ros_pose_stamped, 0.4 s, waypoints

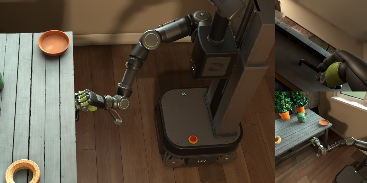R 650 189 38, 94 23 -24, 25 0 97, 0, tips 16 43 112, 24 58 112, 6 53 114, -11 54 111, -28 78 98. Camera 602 1191 1599, -12 -56 -82, -99 11 7
pose: {position: {x: 0.6501, y: 0.1892, z: 0.0376}, orientation: {x: 0.503, y: 0.605, z: 0.497, w: 0.365}}
gripper: {position: 0.0000}
thumb: {thumb_x: 0.0156, thumb_y: 0.0432, thumb_z: 0.1116}
index: {index_x: 0.0243, index_y: 0.0584, index_z: 0.1115}
middle: {middle_x: 0.0058, middle_y: 0.0526, middle_z: 0.1135}
ring: {ring_x: -0.0108, ring_y: 0.0544, ring_z: 0.1109}
little: {little_x: -0.0283, little_y: 0.0778, little_z: 0.0985}

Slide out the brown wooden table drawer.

pose: {position: {x: 0.6000, y: 0.1892, z: 0.0392}, orientation: {x: 0.517, y: 0.612, z: 0.483, w: 0.352}}
thumb: {thumb_x: 0.0220, thumb_y: 0.0727, thumb_z: 0.0944}
index: {index_x: 0.0230, index_y: 0.0430, index_z: 0.1049}
middle: {middle_x: 0.0056, middle_y: 0.0436, middle_z: 0.1086}
ring: {ring_x: -0.0111, ring_y: 0.0485, ring_z: 0.1087}
little: {little_x: -0.0283, little_y: 0.0768, little_z: 0.0985}
